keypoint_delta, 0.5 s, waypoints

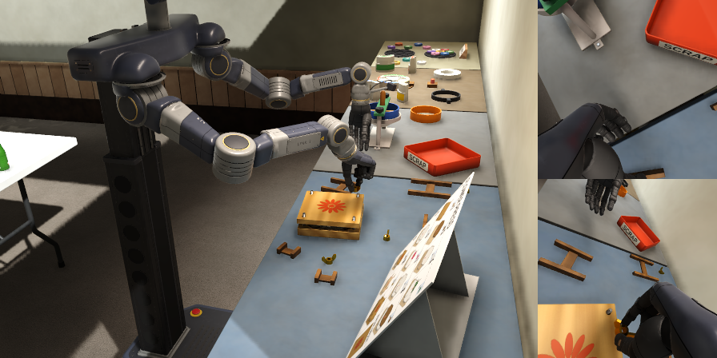R 216 695 1367, 1 100 0, 75 -1 66, 4, tips 16 33 124, 16 60 125, 7 44 64, -10 43 57, -22 42 51. L 294 693 1683, -11 73 -68, -14 -68 -71, 60, tips 15 -9 125, 21 -84 125, 4 -84 125, -12 -84 122, -27 -87 109. Base. Camera 1658, -2 44 90, 100 5 0

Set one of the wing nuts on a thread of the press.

R499518514505499501496499498t500506499i501494499m500501498r500500500l501499501 L512503524500496496500502503t500500500i500500500m500499500r500500500l500500500 B500500500
